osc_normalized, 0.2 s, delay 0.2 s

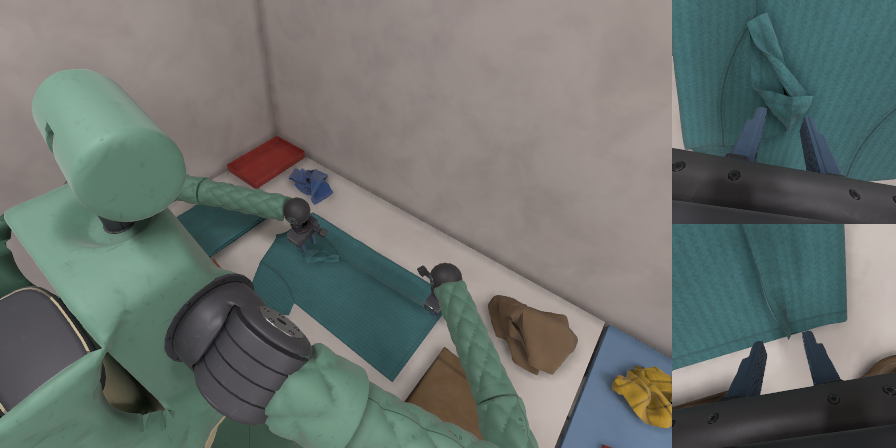R 676 -313 69, 18 0 -98, 98 0 18, 41. L 576 176 88, 18 0 -98, -98 1 -18, 38. Base. Camera -3 -470 1124, 51 45 -73, 66 -75 0

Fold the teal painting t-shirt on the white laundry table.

[0.009, 0.003, -0.008, 0.000, 0.000, 0.000, 0.26, -0.001, -0.002, -0.032, 0.004, 0.029, 0.012, 0.21, 0.000, 0.000, 0.000]
